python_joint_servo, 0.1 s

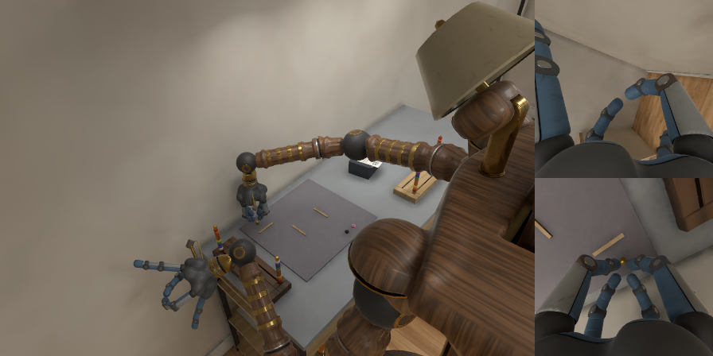R joints 10 76 -90 55 78 -82 35, 830 -11 904, 0 0 -100, 98 19 0, 24, tips 0 -22 179, 22 0 179, 0 22 178, -21 0 179. L joints 68 22 -75 123 -43 -98 127, 646 510 1065, 43 83 -36, 79 -54 -28, 12, tips 0 16 163, 144 0 159, 0 -16 163, -143 0 160. Torso joints 391. Base. Camera -98 653 2023, 60 -49 -63, -69 -72 -10
right.servo_j([0.180, 1.319, -1.572, 0.968, 1.363, -1.424, 0.616])
right.gripper.move(0.024)
right.move_thumb(0.000, -0.022, 0.179)
right.move_index(0.022, 0.000, 0.179)
right.move_middle(0.000, 0.022, 0.178)
right.move_ring(-0.021, 0.000, 0.179)
left.servo_j([1.193, 0.378, -1.304, 2.150, -0.753, -1.703, 2.212])
left.gripper.move(0.012)
left.move_thumb(0.000, 0.016, 0.163)
left.move_index(0.144, 0.000, 0.159)
left.move_middle(0.000, -0.016, 0.163)
left.move_ring(-0.143, 0.000, 0.160)
torso.move(0.391)
base.move(0.000, 0.000, 0.000)

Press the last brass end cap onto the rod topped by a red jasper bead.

right.servo_j([0.168, 1.287, -1.574, 0.937, 1.341, -1.397, 0.602])
right.move_index(0.021, 0.000, 0.179)
left.move_index(0.146, 0.000, 0.157)
left.move_middle(0.000, -0.015, 0.162)
left.move_ring(-0.147, 0.000, 0.156)
